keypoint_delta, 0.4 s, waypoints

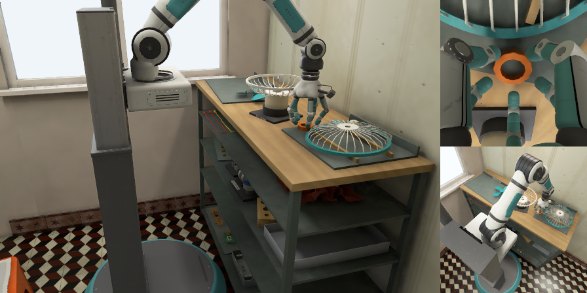R 309 418 1212, 0 100 0, -93 0 36, 62, tips 0 -39 147, 37 -12 147, 23 31 147, -23 31 147, -37 -12 147. Base. Camera 1359, 0 40 92, 100 0 0

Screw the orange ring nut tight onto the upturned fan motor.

R500515501496499501505499498i500500500m500500500r500500500l500500500 B500500500
